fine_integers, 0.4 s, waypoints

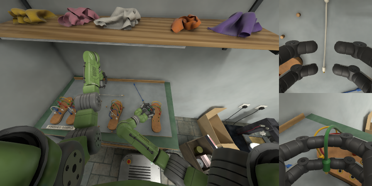R 448 -57 135, 73 -63 -27, -68 -70 -20, 0, tips 17 -5 130, 18 4 130, -18 11 128, -18 -9 128. L 626 344 151, 0 0 -100, 100 2 0, 21, tips 19 19 131, 18 -18 131, -18 -18 131, -18 18 131. Base. Camera 109 6 727, 62 4 -78, 6 -100 0
44775,-5654,13504,20489,-10190,16786,0,1687,-548,12971,1842,371,12953,-1842,1093,12833,-1842,-943,12755,62642,34416,15127,-21931,-22441,8,2085,1865,1855,13073,1842,-1830,13079,-1842,-1816,13058,-1842,1836,13085,0,0,0

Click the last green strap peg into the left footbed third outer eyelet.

44897,-7407,11137,19701,-5467,18827,0,1887,1726,10768,1842,-2960,9423,-1842,-2393,9676,-1842,2459,9754,62648,34402,15122,-21929,-22442,-8,2067,1866,1850,13074,1842,-1817,13072,-1842,-1826,13051,-1842,1826,13092,-8,0,3
